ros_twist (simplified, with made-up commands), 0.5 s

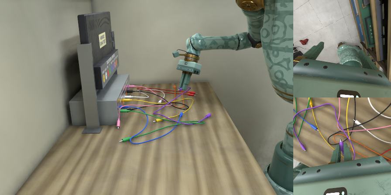R 100 -522 862, 38 -10 -92, -28 -96 -1, 11. L 461 242 886, 0 0 -100, 0 -100 0, 110. Base. Camera 1176 180 1230, -72 -62 -31, -64 77 -5

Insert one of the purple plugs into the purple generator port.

right_twist: {linear: {x: -0.006, y: -0.213, z: -0.020}, angular: {x: 0.00, y: 0.02, z: -1.17}}
right_gripper: {position: 0.000}
left_twist: {linear: {x: 0.000, y: 0.000, z: 0.000}, angular: {x: 0.00, y: 0.00, z: 0.00}}
left_gripper: {position: 0.110}
cmd_vel: {linear: {x: 0.000, y: 0.000}, angular: {z: 0.000}}
